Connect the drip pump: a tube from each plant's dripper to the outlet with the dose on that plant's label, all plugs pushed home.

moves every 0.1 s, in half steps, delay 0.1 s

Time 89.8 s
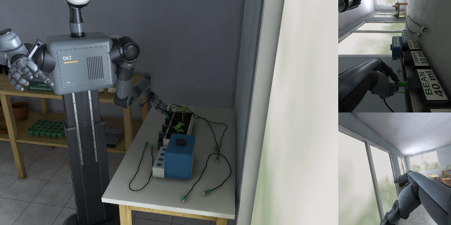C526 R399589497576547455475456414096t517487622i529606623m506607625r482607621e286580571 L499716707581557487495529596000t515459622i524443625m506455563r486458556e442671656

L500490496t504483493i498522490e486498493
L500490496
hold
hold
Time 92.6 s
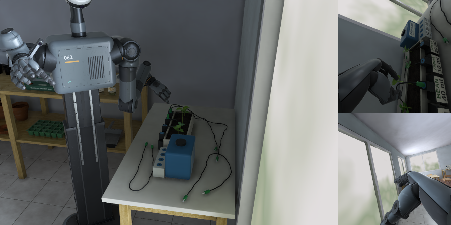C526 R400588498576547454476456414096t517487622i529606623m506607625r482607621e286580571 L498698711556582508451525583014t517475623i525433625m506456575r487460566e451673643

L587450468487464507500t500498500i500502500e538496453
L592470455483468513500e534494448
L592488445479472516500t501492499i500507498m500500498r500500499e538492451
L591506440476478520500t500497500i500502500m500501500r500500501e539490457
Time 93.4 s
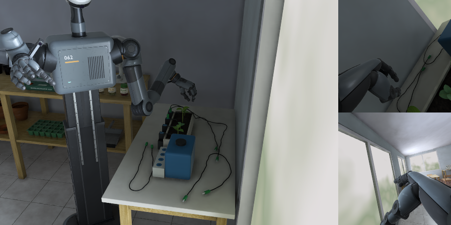C526 R400588498576547454476456414096t517487622i529606623m506607625r482607621e286580571 L536689692531595503415526546005t517469623i525438624m506456574r487460566e469670627

L575552439470492526500t500499500i500501500m500501500r500499500e541488493
L570558443470494526500t499503501i500497501m500500501r500500501e540486499
L568562447472494524500t500506502
L564570451472492524500r500500501
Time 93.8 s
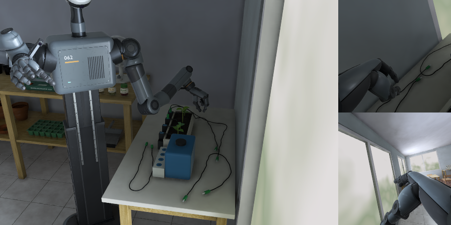C526 R400588498576547454476456414096t517487622i529606623m506607625r482607621e286580571 L549698680515598486409519537001t517466622i525441623m506457574r487459566e478667625

L561576456472490524500
L557584460472488524500i500499500
L553586468474486524500
L546586475476482524500e541482537
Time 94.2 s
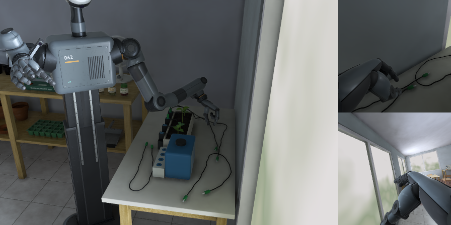C526 R400588498576547455476456414096t517487622i529606623m506607625r482607621e286580571 L564716668496593463404507527008t517471624i525437625m506456575r487459567e486664630

L537580485480478523500
L527570490485478519500
L518554499491480515500
L510534501493486512500
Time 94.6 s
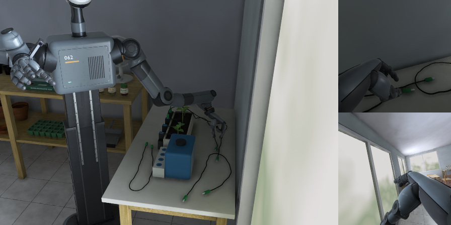C526 R400588498576547455476456414096t517487622i529606623m506607625r482607621e286580571 L572733663487584448401493514008t517471624i525436625m506456575r487459567e494661638

L504520502495490508500
hold
hold
hold
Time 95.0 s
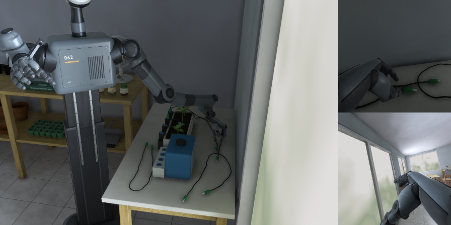C526 R400588498576547454476456414096t517487622i529606623m506607625r482607621e286580571 L573738663485581443401487506008t517471624i525436625m506456575r487459567e496659643

L500500500
hold
hold
L495500488500500502500
L488500475
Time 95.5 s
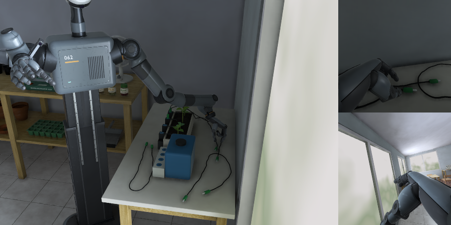C526 R400588498576547454476456414096t517487622i529606623m506607625r482607621e286580571 L573738663486581444401487506008t517471624i525436625m506456575r487459567e496659642

L481502460502500502500
L477506454502500502500
L477514452500502504500
L479520460500502504500
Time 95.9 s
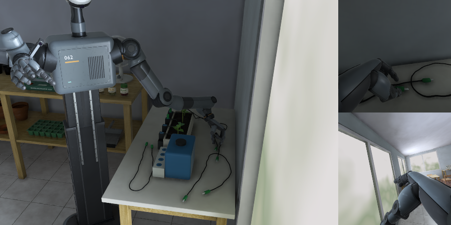C526 R400588498576547454476456414096t517487622i529606623m506607625r482607621e286580571 L570739656485582444401485506008t517471624i525436625m506456575r487459567e492662634

L486522475
L495520490502500502500
L500518498
L500514500e510496507
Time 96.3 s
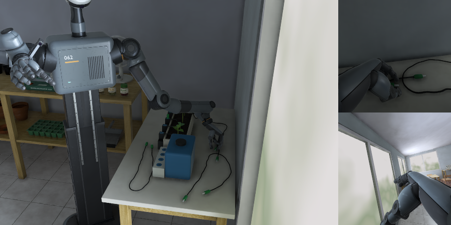C526 R400588498576547454476456414096t517487622i529606623m506607625r482607621e286580571 L566743650482581445402483507008t517471624i525436625m506456575r487459567e490663631

L502508502
L504504504
L507502513
L511500517
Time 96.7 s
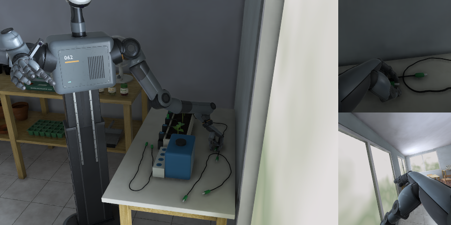C526 R400588498576547454476456414096t517487622i529606623m506607625r482607621e286580571 L567745651482582445402483507008t517471624i525436625m506456575r487459567e491662632

L510500521
L509500519
L507502515
L505502510
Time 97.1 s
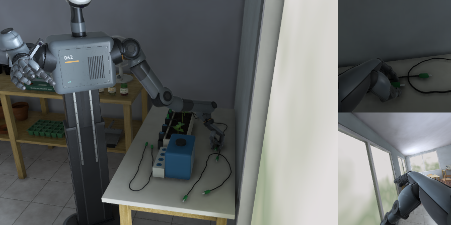C526 R400588498576547454476456414096t517487622i529606623m506607625r482607621e286580571 L569745654482582445402483507008t517471624i525437625m506456575r487459567e493661637

L504502506500500500500i500499501
hold
hold
Li500498501
